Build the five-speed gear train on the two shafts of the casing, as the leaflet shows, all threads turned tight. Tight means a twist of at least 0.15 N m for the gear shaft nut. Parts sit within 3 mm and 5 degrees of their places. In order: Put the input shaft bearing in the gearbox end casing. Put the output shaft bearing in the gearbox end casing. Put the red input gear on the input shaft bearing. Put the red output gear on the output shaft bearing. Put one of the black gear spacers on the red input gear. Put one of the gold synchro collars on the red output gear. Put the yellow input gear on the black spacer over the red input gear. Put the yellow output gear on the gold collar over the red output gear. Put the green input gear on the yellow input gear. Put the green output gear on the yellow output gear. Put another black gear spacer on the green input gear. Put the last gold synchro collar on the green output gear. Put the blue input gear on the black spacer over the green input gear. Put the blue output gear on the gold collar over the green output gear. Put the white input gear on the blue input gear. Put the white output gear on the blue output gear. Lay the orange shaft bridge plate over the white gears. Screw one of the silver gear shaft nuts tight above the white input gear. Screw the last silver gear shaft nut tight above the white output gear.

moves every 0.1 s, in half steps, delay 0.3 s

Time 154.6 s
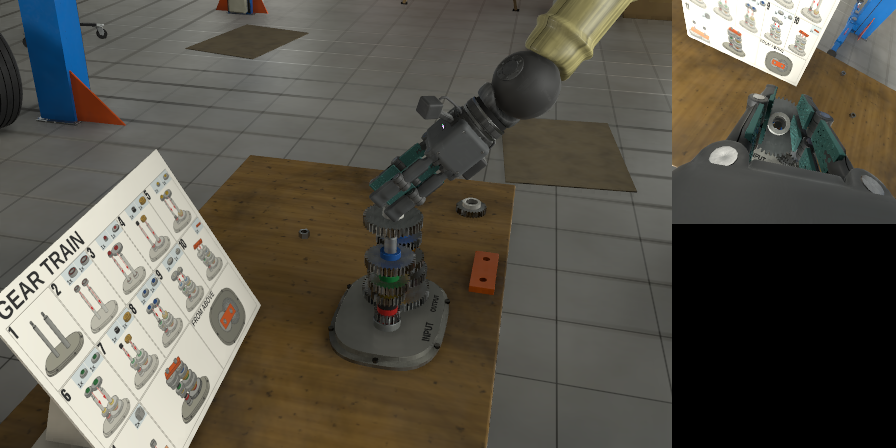C530 R518619473428569503504500600030e639495505

R502530500
R502530500
R502518500498500498500
hold
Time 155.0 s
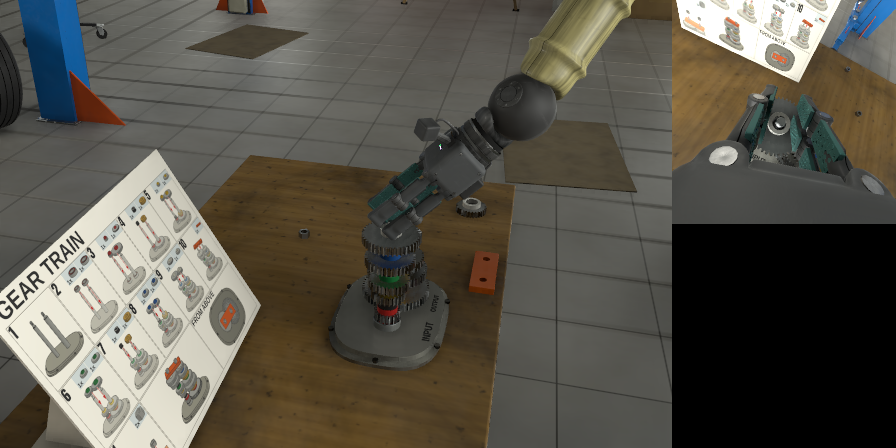C530 R518627473428569503504500600030e633498506

hold
hold
R502502498500500500525
hold
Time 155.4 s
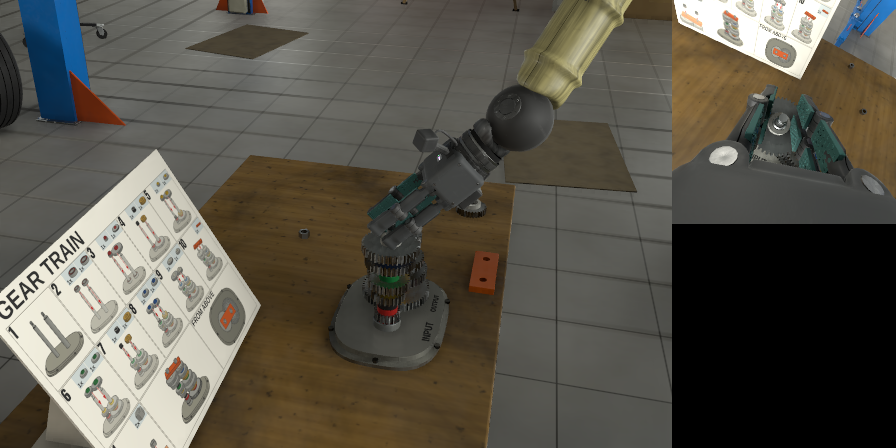C530 R518630473428570503504500600029e629499509

hold
hold
hold
hold
